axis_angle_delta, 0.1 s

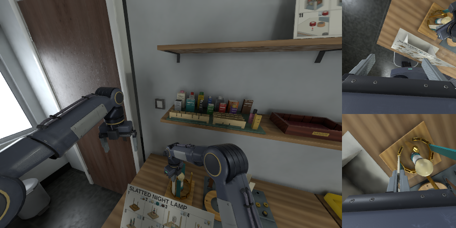R 532 -45 948, 0 0 -100, 63 -77 0, 4. L 457 186 1260, 0 0 -100, 0 -100 0, 110. Base. Camera 66 -4 1593, 91 -5 -41, -5 -100 0

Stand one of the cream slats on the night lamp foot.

right position: 0.0 0.0 0.0; gripper: 1.7
left position: 0.0 0.0 0.0; rotation: 0.53 -0.85 0.00 0.1
base: 0.0 0.0 0.0
